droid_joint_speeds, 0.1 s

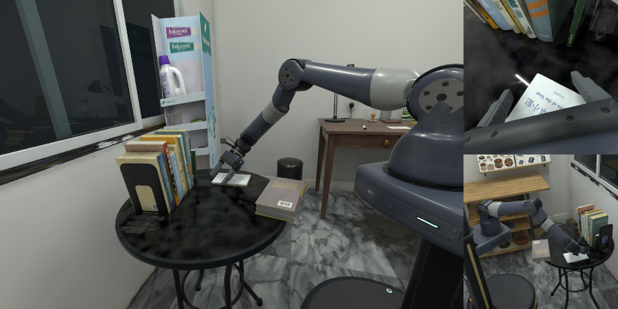R joints 68 86 45 -123 -59 62, 443 -509 18, 70 19 -69, 25 -97 -1, 100. Torso joints 501. Base. Camera 589 306 390, -24 -92 -31, -96 26 -4

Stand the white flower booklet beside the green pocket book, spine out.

[0.09, -0.06, 0.17, 0.12, 0.08, -0.20, 0.09, 0.000, 0.000, 0.000, 0.00]
